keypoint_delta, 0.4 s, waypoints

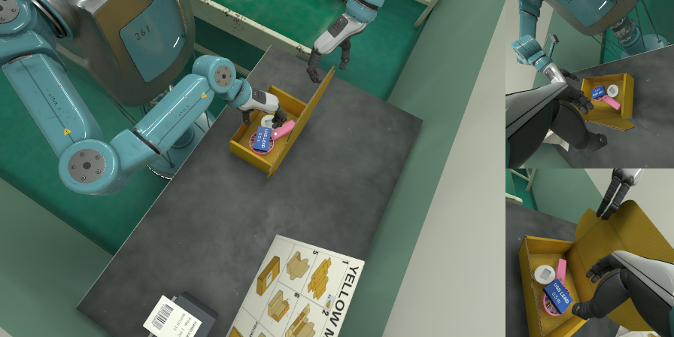R 48 627 352, 2 100 -8, 100 -2 3, 56, tips 15 11 124, 21 82 126, 4 82 125. L 218 543 457, 27 95 -18, 91 -20 36, 55, tips 15 -12 124, 21 -82 125, 4 -82 125. Base. Camera 1581, 4 94 33, 100 -4 0

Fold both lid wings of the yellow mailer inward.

R480462492533495445507497507t500500500i500500500m500500500 L500499496509495499499501501t500499500i500500500m500500500 B500500500
